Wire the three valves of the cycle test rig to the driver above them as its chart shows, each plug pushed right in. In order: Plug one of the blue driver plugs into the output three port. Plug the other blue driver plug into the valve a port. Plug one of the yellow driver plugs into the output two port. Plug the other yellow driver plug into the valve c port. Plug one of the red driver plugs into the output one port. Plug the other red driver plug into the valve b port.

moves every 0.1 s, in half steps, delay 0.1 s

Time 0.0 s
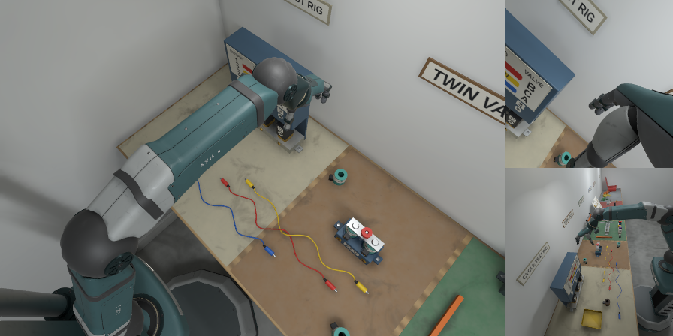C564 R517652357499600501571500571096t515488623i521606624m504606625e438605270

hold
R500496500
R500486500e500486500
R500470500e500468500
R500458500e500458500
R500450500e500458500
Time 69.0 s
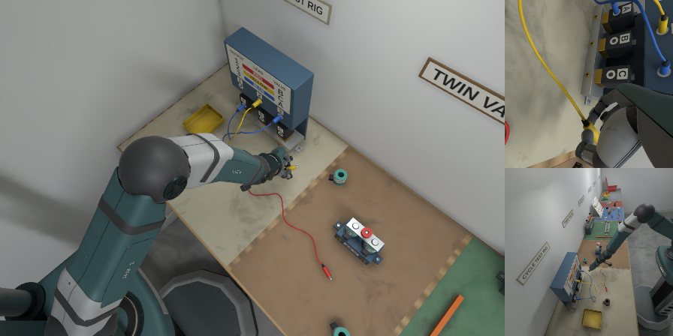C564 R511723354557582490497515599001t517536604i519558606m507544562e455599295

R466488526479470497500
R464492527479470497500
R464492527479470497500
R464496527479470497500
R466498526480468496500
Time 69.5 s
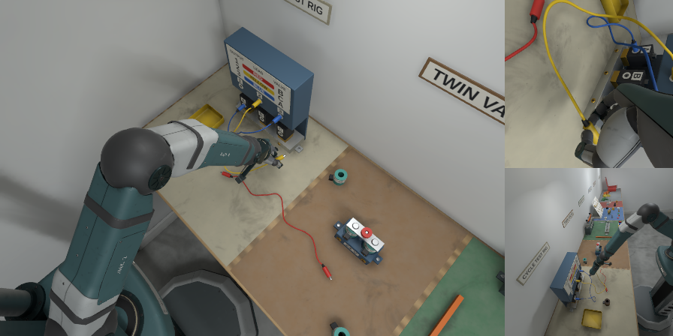C564 R501719361563577491468537587002t517535605i518558606m507545561e449597298

R465502524480468496500
R465506524481468498500
R469514528483470497500
R478522533483472497500
R503524543488478499500
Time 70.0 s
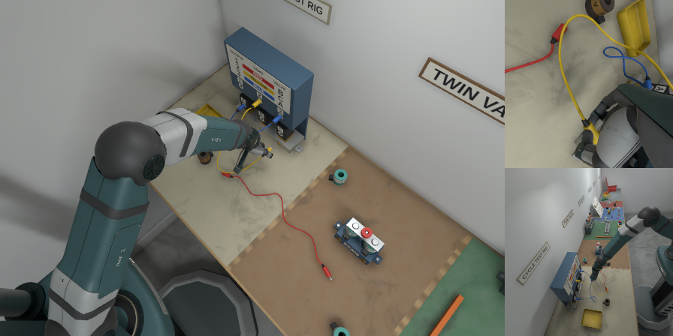C564 R494721368567574496448551569002t517535605i518558606m507545561e446600302

R527522549493488499500t501509496i502490494m500500501
R536518545t502512494i503487492
R530510534t502514492i503485490
R515504517t503517491i504483489
R504500504502500499500t503519489i504482487
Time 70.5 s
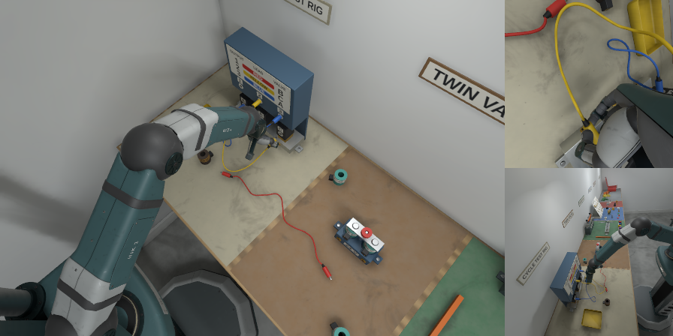C564 R499726379568573498442556559001t517535605i519558606m507545562e449611309

Rt503518490
R500500500t502514493i503485490m500500499
Rt501510496i502488493m500500498
Rt501507497i501491494m500500499
hold
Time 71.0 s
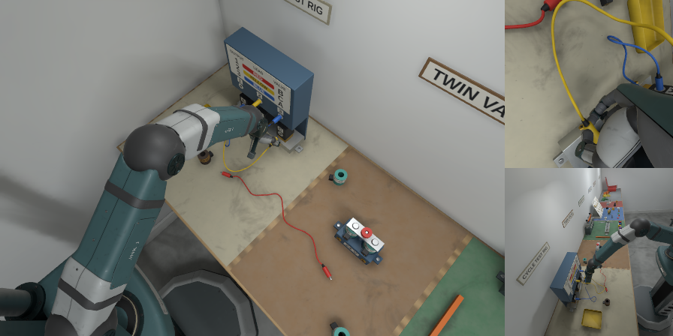C564 R500726379569573499442556559001t517536605i520558606m507546561e449612309

Rm500500501
hold
hold
hold
hold
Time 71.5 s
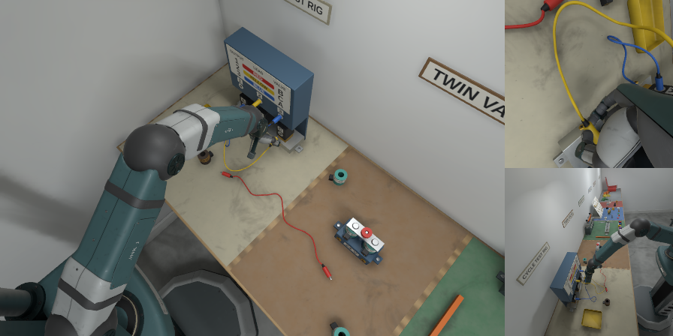C564 R500726379569573499442556559002t517535605i518558606m507545562e449612309

hold
hold
hold
hold
hold
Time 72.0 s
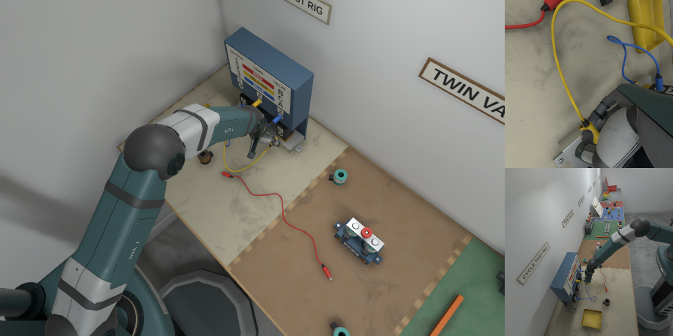C564 R500726379569573499442556559002t517535605i518558606m507546562e449612309

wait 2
R504500504496498502500
R508502507494496501500
R509502509
R508500507
R505500506
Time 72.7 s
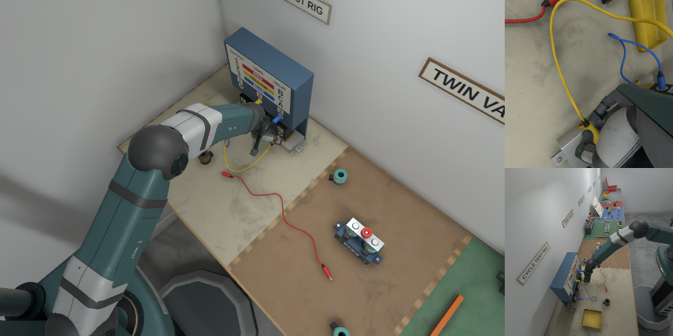C564 R501726381568573498441557557002t517535605i518558606m507546562e450614310

R504500504
R501496506502498499500
R499494507503496496500t501509496i502490493m500500501
R497492508504496496500t502511495i503487492
R497490508504496496500t502514493i503485490
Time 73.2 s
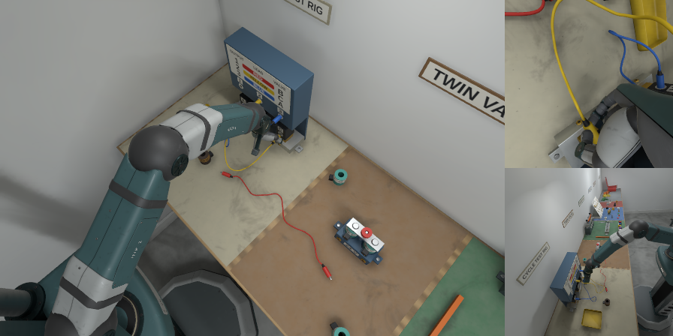C564 R502726382570572501441557557002t517535605i518558606m507545562e450614310

R499492507506494495500t502516492i504483488
R501494506505492493500t502519490i504481486
R504496507507492492500t502521488i504480484
R506494508507494492500
R507494510t502520488i504479484
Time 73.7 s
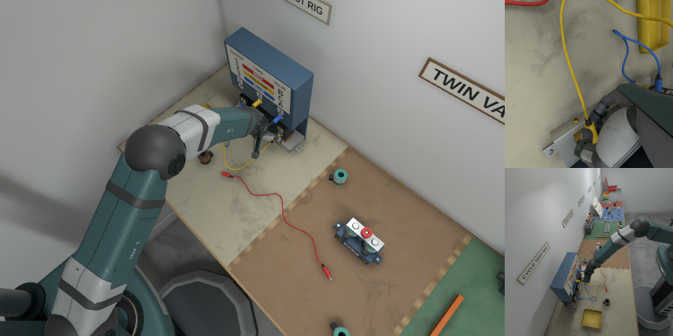C564 R502725383574567508441558556001t518536605i519558606m507546563e449612309

R510494511
R510494511
R511494513
R512492514
R512492516
